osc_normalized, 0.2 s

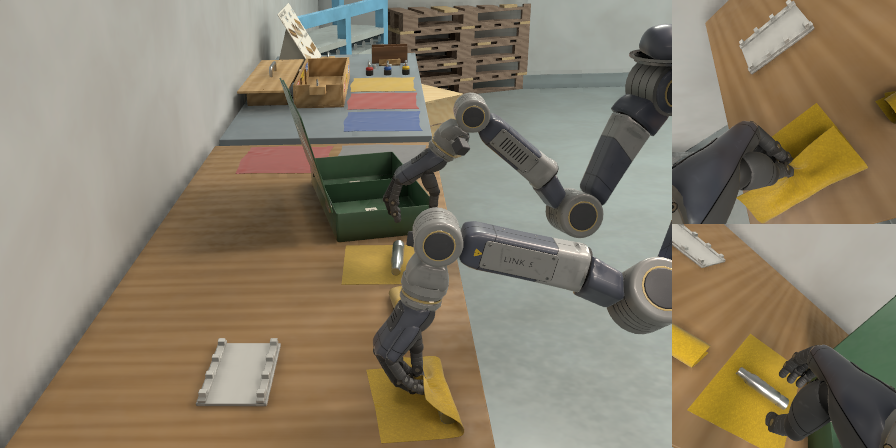R 575 -116 952, -1 0 -100, 100 0 -1, 50, tips 15 14 124, 21 79 126, 4 79 125, -12 80 122, -28 81 109. L 583 367 883, -39 -6 -92, -91 -13 40, 0, tips 16 -46 125, 23 -54 127, 3 -47 125, -13 -48 122, -27 -49 109. Base. Camera 621 1350 1542, 7 -92 -38, -100 -6 -4

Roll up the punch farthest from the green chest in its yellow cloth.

[0.000, 0.000, 0.000, 0.000, 0.000, 0.000, -0.04, 0.000, 0.000, 0.000, 0.000, 0.000, 0.000, 0.000, 0.000, 0.000, 0.000, 0.000, 0.000, 0.000, 0.000, 0.000, 0.009, 0.005, 0.008, 0.006, -0.069, -0.002, 0.81, -0.026, 0.318, 0.112, 0.019, -0.246, 0.076, -0.017, -0.189, 0.045, -0.006, -0.177, 0.008, -0.020, -0.145, 0.019, 0.000, 0.000, 0.000]
